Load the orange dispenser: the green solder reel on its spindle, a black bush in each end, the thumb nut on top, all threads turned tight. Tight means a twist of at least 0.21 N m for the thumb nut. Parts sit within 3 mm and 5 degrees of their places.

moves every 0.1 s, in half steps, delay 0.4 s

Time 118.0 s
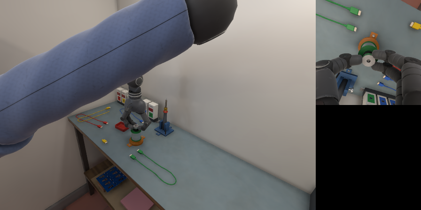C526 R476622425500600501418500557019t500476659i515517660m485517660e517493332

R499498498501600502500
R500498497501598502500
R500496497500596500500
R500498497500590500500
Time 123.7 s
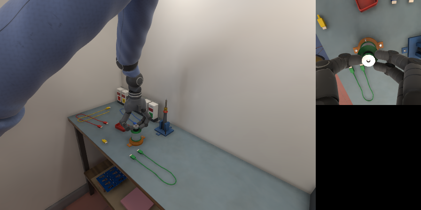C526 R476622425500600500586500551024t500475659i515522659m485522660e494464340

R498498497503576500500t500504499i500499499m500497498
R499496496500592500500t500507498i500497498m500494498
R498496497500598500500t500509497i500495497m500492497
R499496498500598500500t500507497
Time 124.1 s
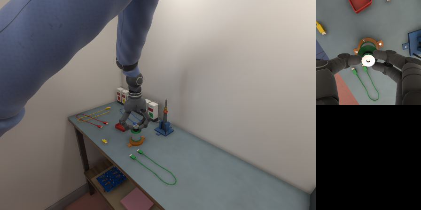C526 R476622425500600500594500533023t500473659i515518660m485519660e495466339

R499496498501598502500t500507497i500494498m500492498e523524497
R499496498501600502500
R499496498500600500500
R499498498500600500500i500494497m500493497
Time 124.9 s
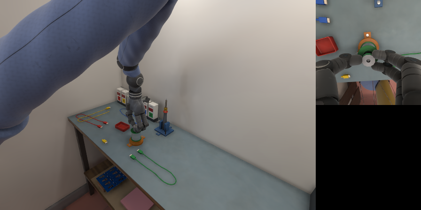C526 R476622425500600500548500412019t500476659i515517660m485518660e505476336

R499498498501598502500e516524498
R499496498500598500500
R499496498500600500500
R499498498500600500500
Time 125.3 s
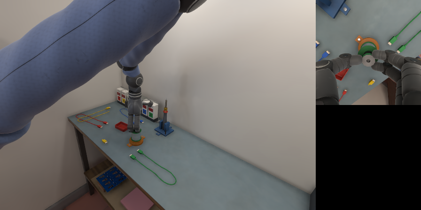C526 R476622425500600501476501403019t500476659i515517660m485518660e509481334

R499496498501600502500
R499496498500600500500
R499498498500598500500
R499498498500598500500
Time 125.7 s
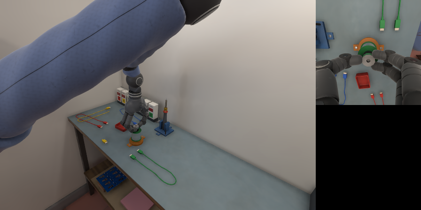C526 R476622425500600500417500444019t500476659i515517660m485517660e512486333

R499496498500600500500e512520499
R499498498500600500500
R498498497500600500500
R498496497501598502500
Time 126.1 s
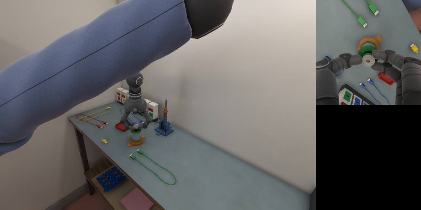C526 R476622425500600500401500514019t500476659i515517660m485517660e516491332

R500498497500598500500
R498498497500600500500
R498496497500600500500
R499496498500600500500
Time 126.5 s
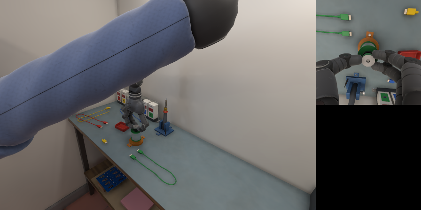C526 R476622425500600500436500577019t500476659i515517660m485517660e518495331

R498498497502596499500i500495498
R498498497502588499500
R498496497501568502500
R498496497501536502500
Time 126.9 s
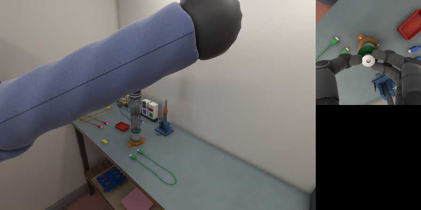C526 R476622425500600500505500600019t500476658i515517660m485517660e520500331

R499498496500510500500
hold
hold
R498496497500494500500t500504498i500497499m500496498e497494502
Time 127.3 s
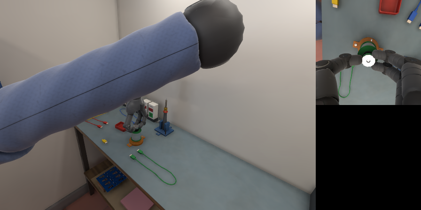C526 R476622425500600501558500581019t500476658i515517660m485517660e522503331

R498496497500486500500t500501500i500499500m500499500
R498498497500472500500t500499500i500501500m500501500
R499498498500460500500t500497500i500502500m500502500
R499498498500440500500t500496500i500504500m500503500
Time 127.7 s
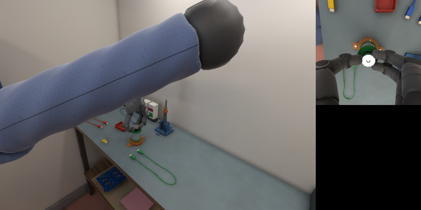C526 R476622425500600500559500581019t500476658i515517660m485517660e521502331

R499498498500424500500t500494500i500508499m500508499
R499496498502412499500t500497500
R499496498502406499500t500501500m500505500
R499496498499404498500t500502500i500501500m500501500
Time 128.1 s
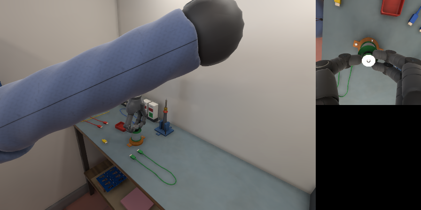C526 R476622425500600500538500592023t500474659i515519661m485520661e521500331

R499496498499406498500
R500496497500406500500
R500496497500404500500
R499496498500404500500
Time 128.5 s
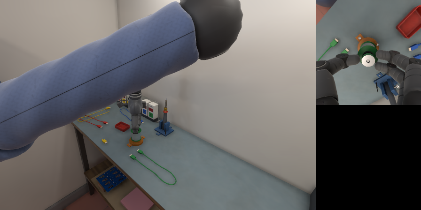C526 R476622425500600501473499596033t500471659i515526660m485526660e519497332

R499496498500404500500
R499496498500406500500
R498496497500406500500e486478508
R498498497500404497500
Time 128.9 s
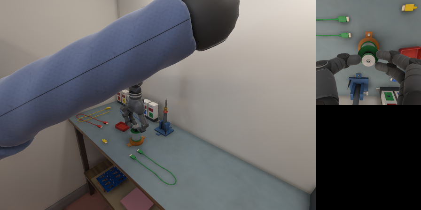C526 R476622425500600500417500556032t500472659i515526660m485526660e517493332

R499496498502404499500
R499496498500404500500
R499496498500404500500
R499498498500406500500
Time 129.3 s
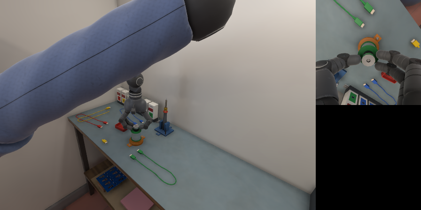C526 R476622425500600500401500489032t500472659i515526660m485526660e514488333

R499496498500404500500
R499496496500402497500
R498496497502400499500
R499496498500400500500e482478509
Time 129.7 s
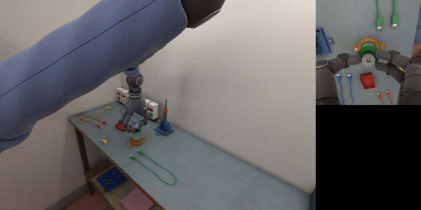C526 R476622425500600500433500426032t500472659i515526660m485526660e511484334

R499496498500400500500
R499498498499400498500
R499498496499400498500
R500496497500400500500
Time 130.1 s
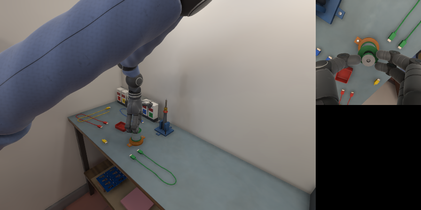C526 R476622425500600501499501400032t500472659i515526660m485526660e507478335

R499496498500400500500
R499496498500400500500
R498496497500400500500
R498496497500400500500e477478513
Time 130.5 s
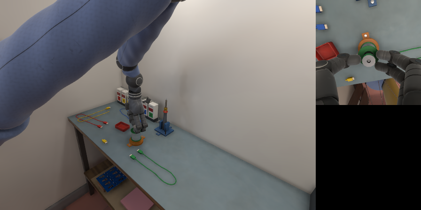C526 R476623425501600500567500426032t500472659i515526660m485526660e502473337

R500496497500402500500
R500496497500410500500
R499498498500422500500
R499496498500454500500
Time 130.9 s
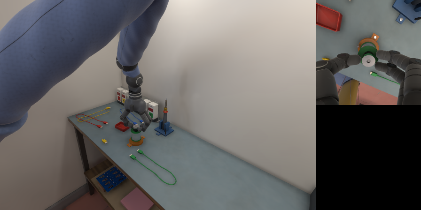C526 R476622425500600500600500491032t500472659i515526660m485526660e497468339

R499496498500484500500
hold
hold
Rt500505500i500496500m500496500
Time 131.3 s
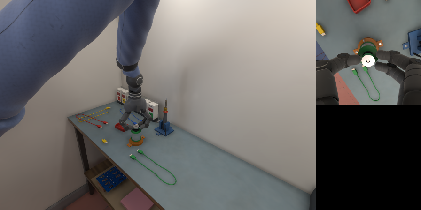C526 R476622425500600500586500551032t500472659i515526660m485526660e493464341

Rm500495500
R498498497500504500500t500505500i500496500m500495500
R498498497502506499500t500499500i500496500m500495500
R500496497502510499500i500496500m500495500
